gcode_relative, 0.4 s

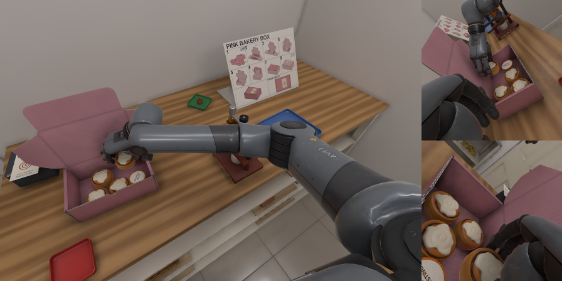R 595 139 947, 27 5 -96, 15 98 9, 55, tips 17 10 124, 27 83 125, 6 81 125, -13 40 66. L 497 439 1077, 0 1 -100, -36 93 1, 32, tips 16 -22 123, 26 -71 124, 6 -70 125, -15 -71 121. Base. Head -17 47. Camera 126 -23 1465, 65 -19 -73, -29 -96 0

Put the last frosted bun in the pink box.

T1 G91 G1 X3.8 Y1.8 Z-45.7 A0.0 B0.0 C0.0 S53.6
T2 G91 G1 X0.0 Y0.0 Z0.0 A0.0 B0.0 C0.0 S31.3
